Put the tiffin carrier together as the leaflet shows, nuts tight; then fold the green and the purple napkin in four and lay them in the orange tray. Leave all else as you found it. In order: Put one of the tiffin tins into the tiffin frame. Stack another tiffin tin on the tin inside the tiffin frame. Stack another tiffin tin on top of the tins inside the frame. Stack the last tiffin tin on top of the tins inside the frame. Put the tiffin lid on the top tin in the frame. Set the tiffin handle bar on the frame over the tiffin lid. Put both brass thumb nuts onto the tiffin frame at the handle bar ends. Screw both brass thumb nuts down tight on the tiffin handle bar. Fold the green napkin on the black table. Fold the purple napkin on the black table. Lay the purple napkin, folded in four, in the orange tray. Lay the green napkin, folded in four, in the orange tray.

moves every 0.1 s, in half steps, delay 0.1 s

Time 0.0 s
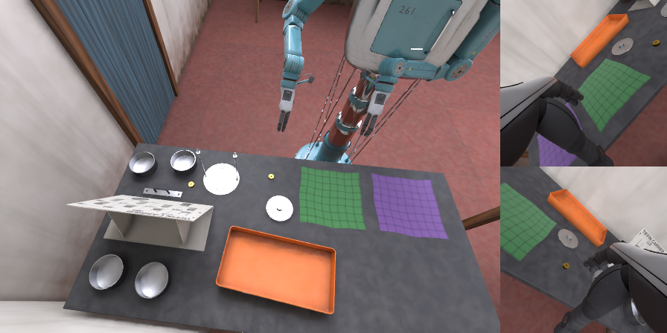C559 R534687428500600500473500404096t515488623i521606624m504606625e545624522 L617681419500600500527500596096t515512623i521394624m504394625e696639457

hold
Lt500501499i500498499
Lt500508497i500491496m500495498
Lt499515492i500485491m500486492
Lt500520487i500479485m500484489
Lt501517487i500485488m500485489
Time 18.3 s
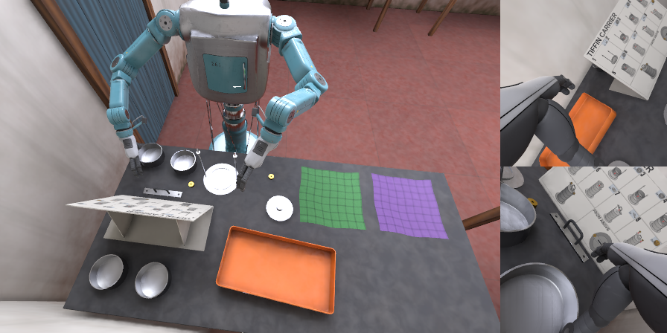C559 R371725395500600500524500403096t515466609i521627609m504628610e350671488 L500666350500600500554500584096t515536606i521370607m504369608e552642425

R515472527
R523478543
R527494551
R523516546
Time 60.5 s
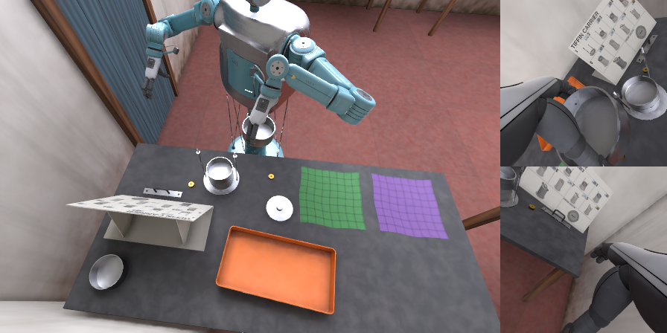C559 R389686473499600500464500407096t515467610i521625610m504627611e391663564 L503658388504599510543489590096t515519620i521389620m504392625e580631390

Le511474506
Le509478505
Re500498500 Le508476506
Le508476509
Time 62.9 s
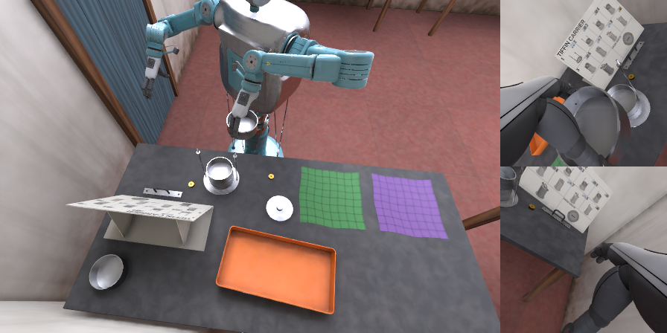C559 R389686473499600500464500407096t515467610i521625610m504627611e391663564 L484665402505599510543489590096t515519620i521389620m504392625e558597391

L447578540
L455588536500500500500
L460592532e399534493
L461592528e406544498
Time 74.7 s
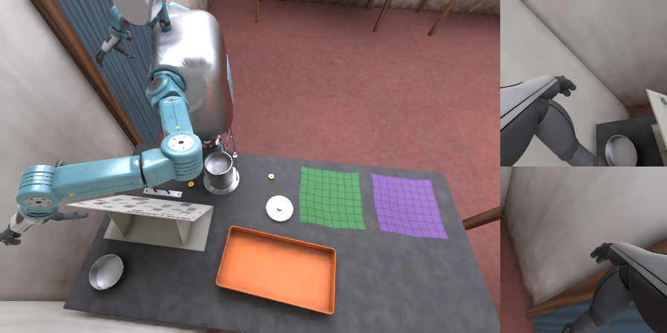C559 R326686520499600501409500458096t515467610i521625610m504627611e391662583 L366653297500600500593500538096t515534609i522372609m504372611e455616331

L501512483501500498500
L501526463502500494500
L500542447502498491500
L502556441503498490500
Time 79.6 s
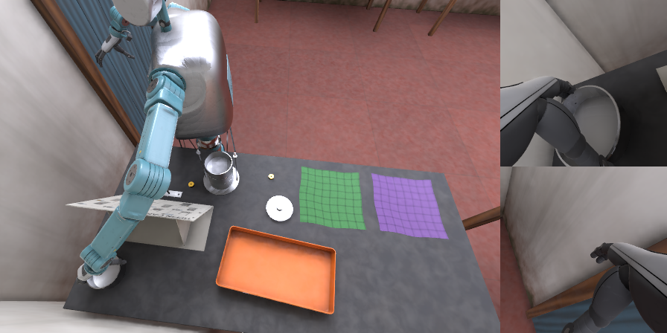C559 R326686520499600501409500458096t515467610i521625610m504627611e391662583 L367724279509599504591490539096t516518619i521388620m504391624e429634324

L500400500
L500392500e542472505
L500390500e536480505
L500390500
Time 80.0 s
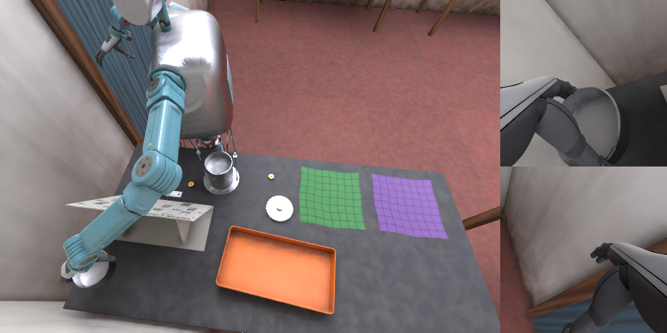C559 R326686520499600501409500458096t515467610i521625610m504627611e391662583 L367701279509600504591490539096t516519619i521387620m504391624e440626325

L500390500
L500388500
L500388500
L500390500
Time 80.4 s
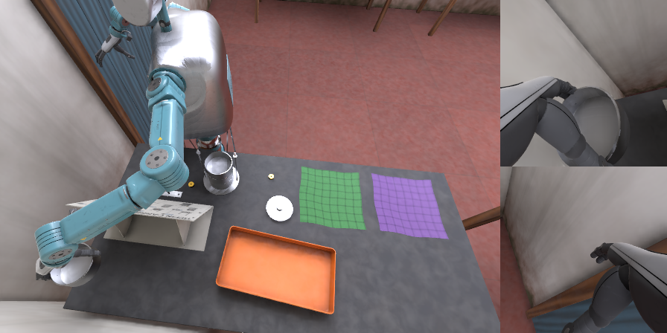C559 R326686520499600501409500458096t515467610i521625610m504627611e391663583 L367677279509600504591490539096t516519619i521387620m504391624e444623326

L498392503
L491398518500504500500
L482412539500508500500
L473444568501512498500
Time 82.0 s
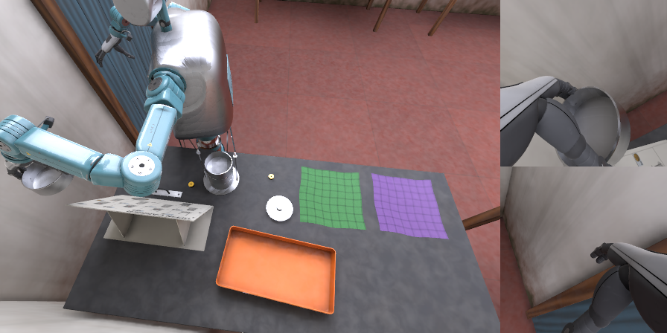C559 R326686520499600501409500458096t515467610i521625610m504627611e391662583 L339654344511599501599489500096t515520619i521388621m504392625e421630324

L459508602502518501500
L459510602500518500500e416522521
L459510599500518500500e416518527
L463508590502516501500e425516528
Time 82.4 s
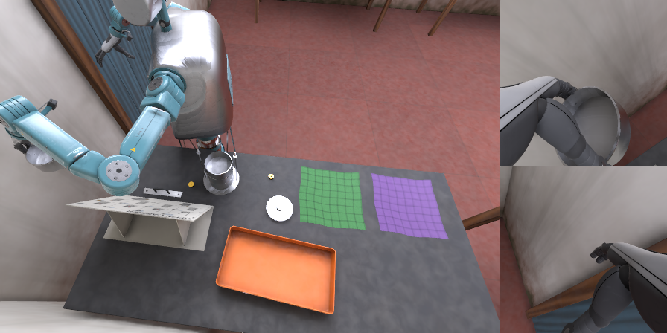C559 R326686520499600501409500458096t515467610i521625610m504627611e391662583 L330656365511599499598489487096t515520619i521388621m504392625e403635328

L470508578502514501500
L478504559500510500500
L484502541500508500500
L493500520
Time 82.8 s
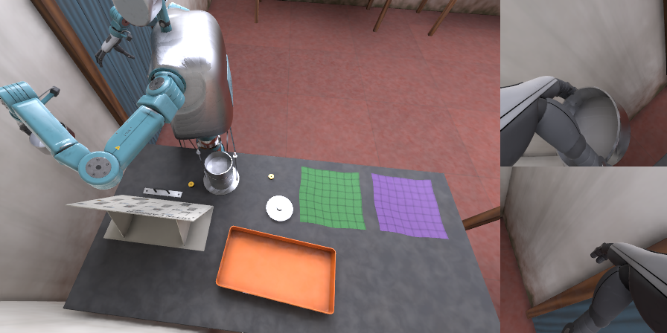C559 R326686520499600501409500458096t515467610i521625610m504627611e391663583 L323658380511599498597489477096t515520619i521388621m504392625e392638333

L498500506
L500500500t500496501
hold
hold
B498500504
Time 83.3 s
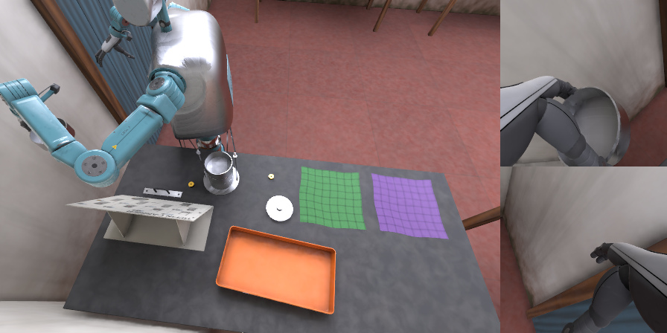C559 R326686520499600501409500458096t515467610i521625610m504627611e391663583 L323658382510599499597489476096t515520619i521388621m504392625e391638334

B496499510
B494499518
B492499525
B489499532
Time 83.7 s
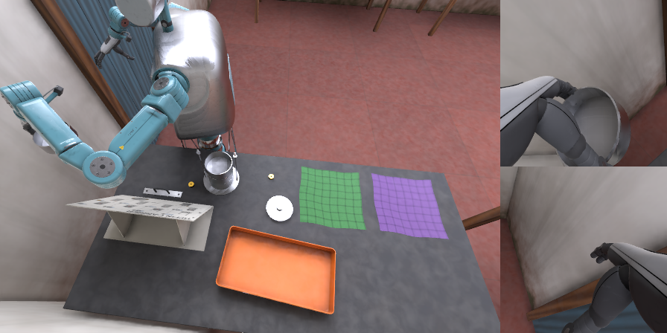C559 R326686515499600501411500454096t515467610i521625610m504627611e387663581 L329658377511599499598489481096t516520619i521388621m504392625e400638332

B487498538
B485497544
B483497550
B481497556
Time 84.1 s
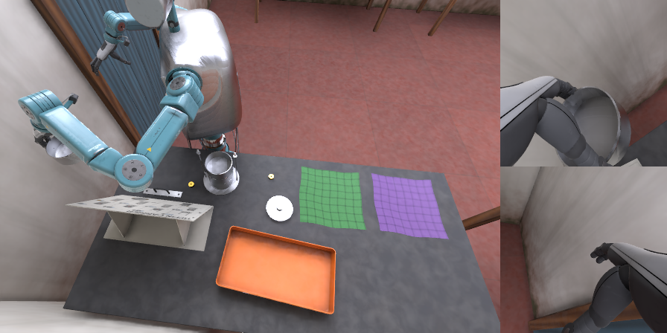C559 R326686501499600501418500442096t515467610i521625610m504627611e378663575 L348658365511599501599490495096t516520619i521388621m504392625e424638330

B480496562
B478496566
B477495570
B476495573
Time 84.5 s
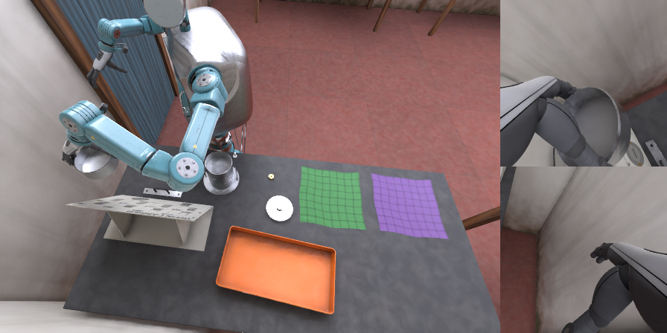C559 R329686481499600501432500427096t515467610i521625610m504627611e365663564 L379658352510599503598490515096t516520619i521388621m504392625e461638333

B475495576
B474495578
B473495580
B473494581
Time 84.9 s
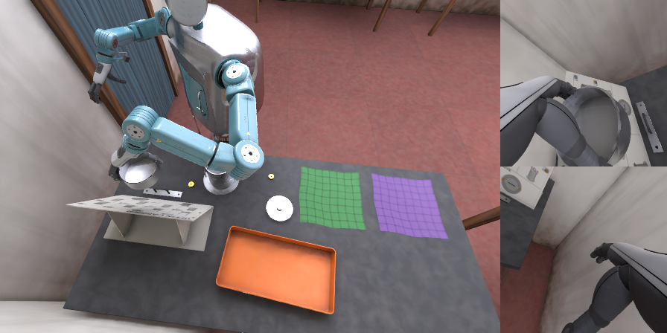C559 R339686458499600501452500413096t515467610i521625610m504627611e354663547 L418658345509599505592490538096t516520619i521388621m504392625e502638347

B473494581
B473495581
B473495581
B474495579
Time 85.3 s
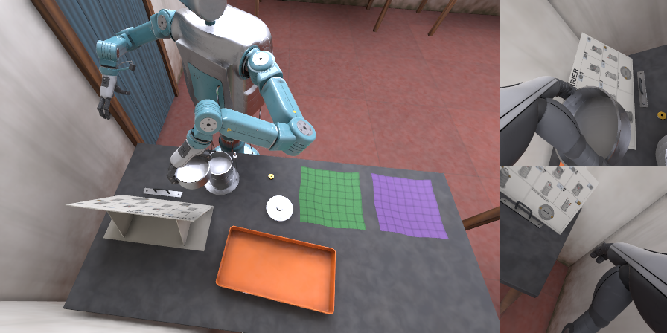C559 R352686440499600500472500404096t515467610i521625610m504627611e348663533 L455658347508599507581490558096t516520619i521388621m504392625e531638364

B475495576
B476495573
B476495570
B478496566
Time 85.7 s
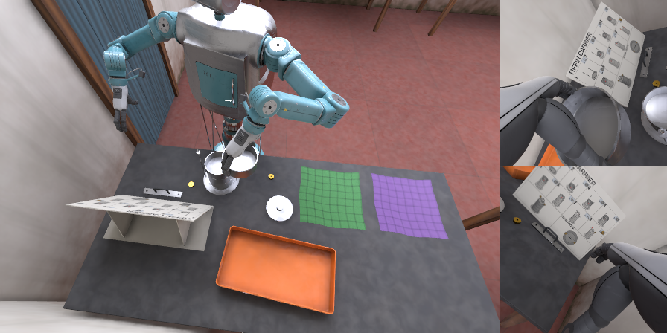C559 R373686423499600500498500400096t515467610i521625610m504627611e344663509 L496658360506599509563490577096t516520619i521388621m504392625e569638401

B479496562
L498500499501500498500 B481496557
B483497551
B485498545
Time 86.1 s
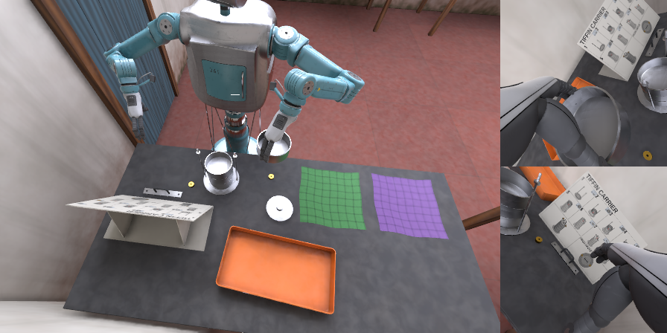C559 R387686416499600500514500401096t515467610i521625610m504627611e345663497 L518658373505599510550489586096t516520619i521388621m504392625e582638422

L501500498 B487498539
B489498533
B492499526
B494499518
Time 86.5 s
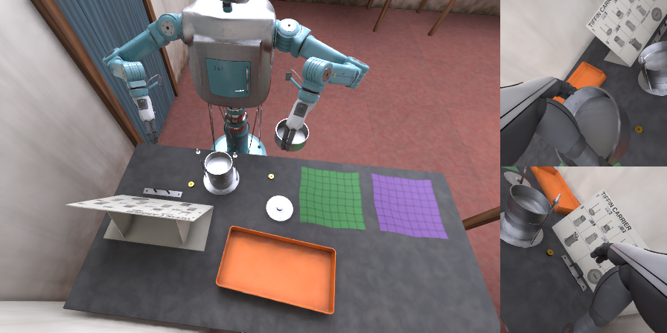C559 R399686411499600500526500403096t515467610i521625610m504627611e347663486 L535658385503599510539489591096t516520619i521388621m504392625e593638445

B496499511
hold
hold
hold
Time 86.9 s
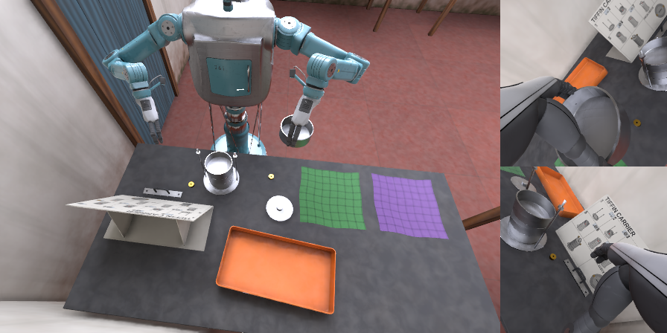C559 R401686411499600500528500404096t515467610i521625610m504627611e347663484 L537658388503599511537489592096t516520619i521388621m504392625e594638448

hold
hold
Rt500502502i500498501m500497502 L480508510
Rt500508506i500493506m500492506 L458518518
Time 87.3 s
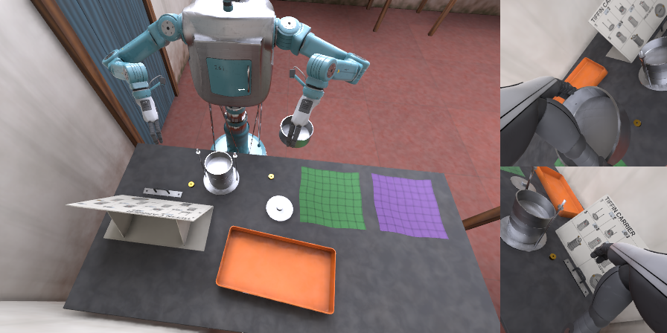C559 R401686411499600500528500404096t515468610i521625611m504626612e347663484 L535659388503599511537489592096t516520619i521388621m504392625e594638447

Rt500512508i500490508m500488509 L438528525500502500500
Ri500489508m500489508 L424534530
Rt500506504i500488508m500488508 L415538535500502500500
Rt500503502i500488507m500488505 L409540539
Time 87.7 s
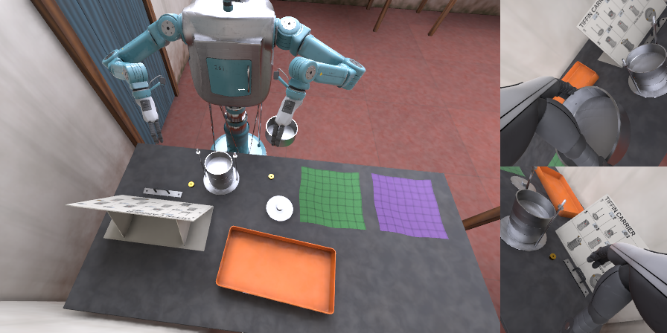C559 R401686411499600500528500404096t515479618i521614619m504614621e347663484 L522665393504599511538489592096t516520619i521388621m504392625e590641444

Rt500503502i500487505m500488503 L408540538500502500500
Rt500506503i500486503m500488501 L407542539
Rt500508504m500488501 L407542539500502500500
Rt500510504i500490500m500488500 L407542539501504498500
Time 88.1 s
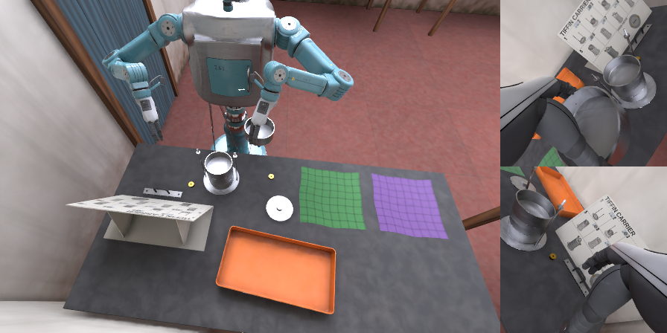C559 R401686411499600500528500404095t515486622i521596626m504596626e347663484 L500675402504599510539489591096t516520619i521388621m504392625e576648433

Rt500512503i500490500m500488500 L408542538e422522463
Rt500510501i500490499m500488499 L408540538500502500500
Rt500510500i500490500m500494500 L408540538
Rt500510500i500496500m500495500 L410540534500502500500t499496501i501507502m500505501
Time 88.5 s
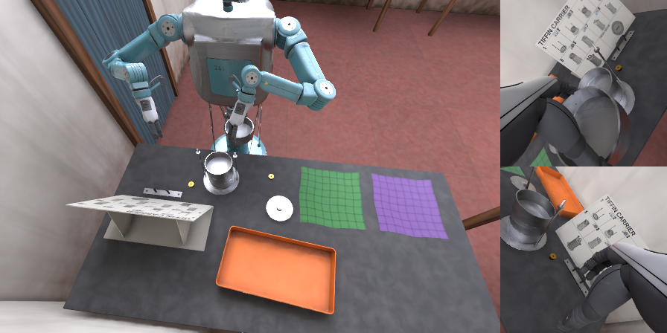C559 R401686411499600500528500404068t515499625i521583625m504582625e347663484 L480684410505599511541488590096t516520619i521388621m504392625e558654425

Rt500511500i500495500m500496500 L421536507
Rt500511500 L437530477500502500500
Rt500509500 L459520448
Rt500501500i500497500m500498500 L478510430
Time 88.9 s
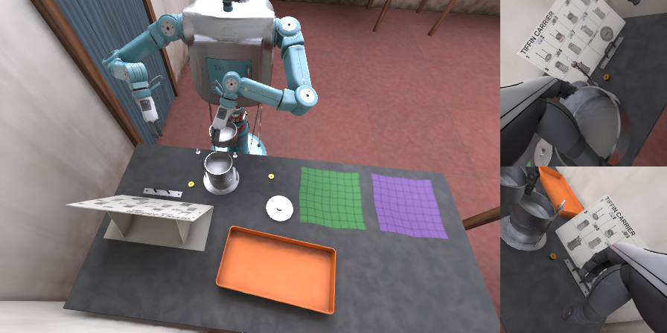C559 R401686411499600500528500404053t515511625i521579625m504579625e347663484 L467690408506599511542487590096t516520619i522390621m504392625e547657423

Rt500500499i500499500m500500501 L489504423
Rt500500499m500500501 L492504425e492486494
Rt500506500i500498500m500499500 L491504430i499504502m500506501e489484494
Rt500503500i500501500m500500499 L493504434
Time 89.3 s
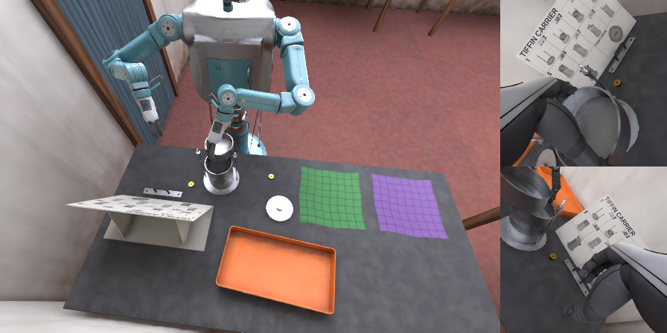C559 R401686411499600500528500404049t515514624i521577625m504578626e347663484 L464692390506599511542487590096t515520619i522390621m504392625e542654422

L494502445
Rm500501500 L495502461
L497500478
hold
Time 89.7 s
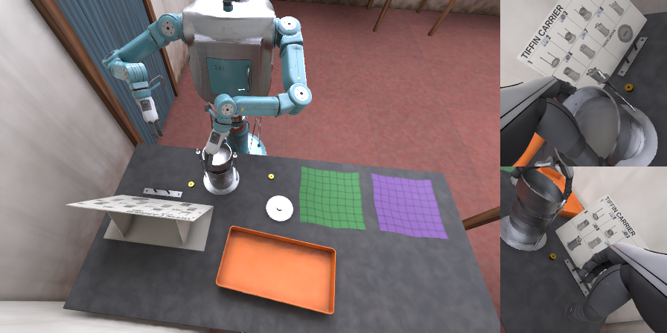C559 R401686411499600500528500404048t515516624i521578625m504578625e347663484 L463692381506599511542487590096t515520618i522389621m504392625e540653421

hold
hold
L499504502498500503500
L499510502
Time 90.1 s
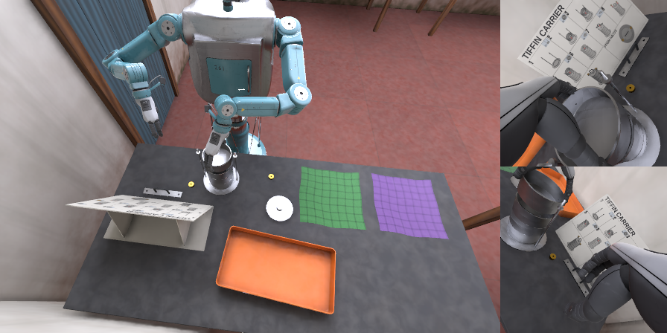C559 R401686411499600500528500404048t515515624i521578625m504578625e347663484 L463693381505599510542489590096t515520618i522389621m504392625e540654421

L500512500499500502500
L500512500
L500512500
L500510500
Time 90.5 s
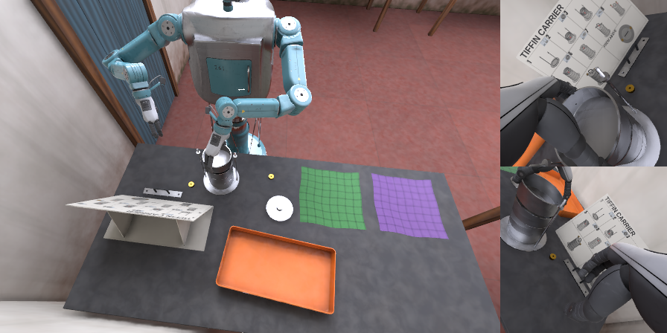C559 R401686411499600500528500404048t515515624i521578625m504578625e347663484 L463695381504599510542490590096t515520618i522389621m504392625e540655422

L500508500
L500508500
hold
hold
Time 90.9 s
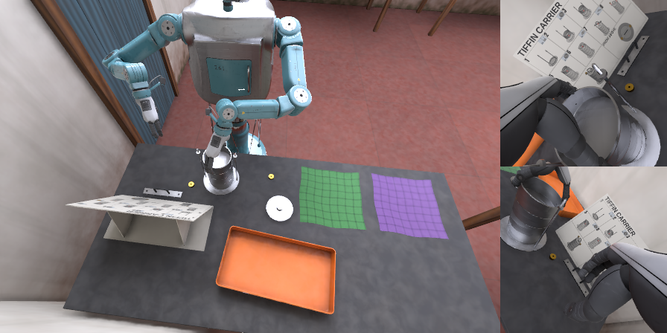C559 R401686411499600500528500404048t515515624i521578625m504578625e347663484 L463697381504599509542490590096t516521618i521388621m504392625e540656422

hold
Lt500498501i499503501m500503500
Lt500501500i500500501m500500501
Lt500501499i500499499m500499499
Lt498501499i500499499m500498499
Lt500501499i500499499m500498498
Lt502503498i500497498m500497498
Lt499508495i500492494m500488492
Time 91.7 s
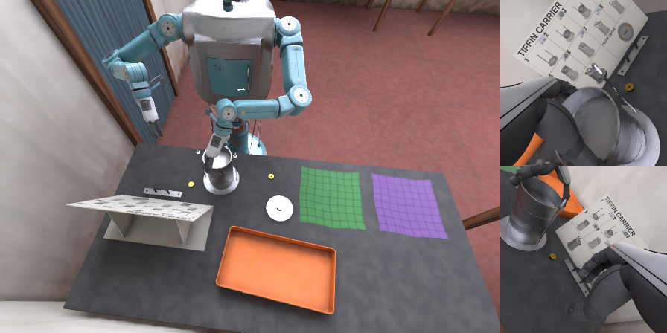C559 R401686411499600500528500404048t515515624i521578625m504578625e347663484 L463697381504599509542490590096t515523617i522386619m504390623e540656422

Lt499511492i500489492m500487491
Lt499506495i500491493m500488491
hold
hold
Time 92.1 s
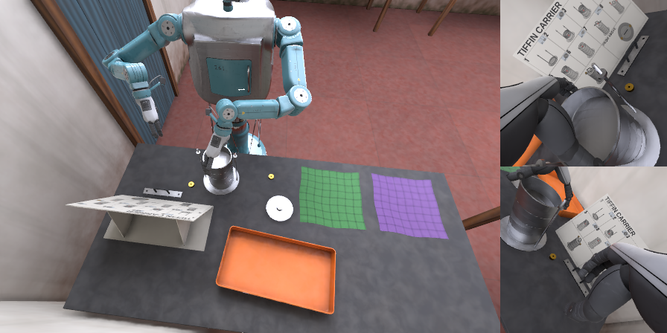C559 R401686411499600500528500404048t515515624i521578625m504578625e347663484 L463697381504599510542490590096t515533610i522376612m504377614e540656422

hold
hold
L500498500
L500496500t500501500
L500492500
